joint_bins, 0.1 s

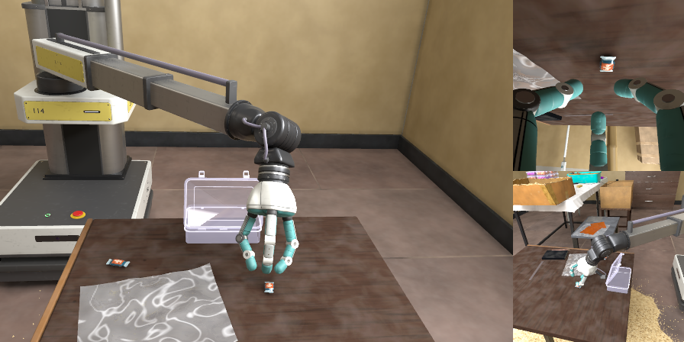R joints -40 251 256 -28 -69 -7, 911 585 54, 56 -11 -82, 53 81 25, 39, tips 0 -28 147, 24 14 147, -24 14 147. Torso joints 277. Camera 1548 472 529, -90 12 -41, 11 99 5

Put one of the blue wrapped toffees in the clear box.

128 129 129 129 128 128 71 128 128 128 128 128 128 128 128 128 128
